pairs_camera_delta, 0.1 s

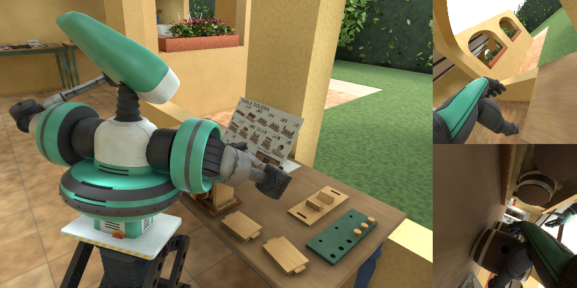R -11 29 1401, -12 -10 99, -99 3 -11, 96, tips 15 -18 120, 21 112 121, 4 112 122, -13 113 119, -28 108 100. L -396 -234 1354, -2 61 79, -22 77 -60, 81, tips 15 1 125, 21 -95 126, 4 -95 126, -13 -95 122, -27 -95 107. Base. Camera 712, 2 -90 -44

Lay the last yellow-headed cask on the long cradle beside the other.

R: position x=-1 y=+1 z=+3 rotation rx=+0.1 ry=+0.1 rz=+0.1 grip=-1 thumb thumb_x=+0 thumb_y=+0 thumb_z=+0 index index_x=+0 index_y=+0 index_z=+0 middle middle_x=+0 middle_y=+0 middle_z=+0 little little_x=-1 little_y=+2 little_z=-2 | L: position x=+0 y=+0 z=+0 grip=-1 thumb thumb_x=+0 thumb_y=+0 thumb_z=+0 ring ring_x=+0 ring_y=+0 ring_z=+0 little little_x=+0 little_y=+0 little_z=+0 | base forward=+0 left=+0 turn_left=+0.0
